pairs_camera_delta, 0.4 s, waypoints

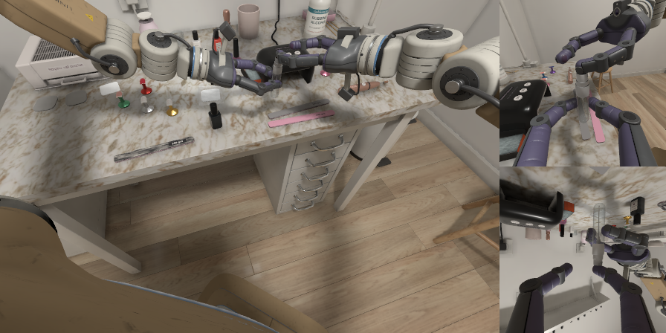R 80 -236 472, -74 -35 57, -64 61 -46, 30, tips 0 -24 146, 0 23 147. L 53 -191 512, 94 6 34, 16 80 -58, 12, tips 0 15 145, 0 -14 146. Camera 409, 0 -58 -81

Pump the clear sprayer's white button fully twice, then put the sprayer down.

R: position x=+0 y=-6 z=-9 rotation rx=-0.3 ry=+0.7 rz=-0.5 grip=+2 thumb thumb_x=+0 thumb_y=+0 thumb_z=+0 index index_x=+0 index_y=+1 index_z=+0 | L: position x=-1 y=-2 z=-2 rotation rx=+0.1 ry=+0.1 rz=+0.0 grip=-12 thumb thumb_x=+0 thumb_y=-25 thumb_z=-13 index index_x=+0 index_y=+35 index_z=-22
